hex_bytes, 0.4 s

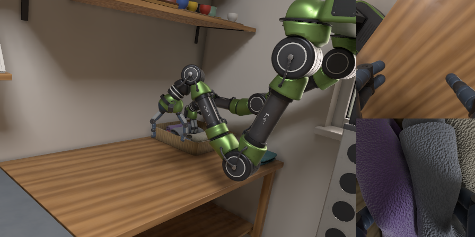R 117 496 1787, -6 99 15, 61 15 -78, 67, tips 0 -43 146, 12 41 147, -12 42 147. L 10 340 1130, 5 100 -5, -100 5 8, 92, tips 0 55 146, 12 -54 147, -12 -54 147. Base. Camera 533, 3 23 97, 99 -13 0

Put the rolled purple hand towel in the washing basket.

80E81378F7B97FF82252C80079F80180085E80280085580180080080080080080044F800800800800800800800800800800800800
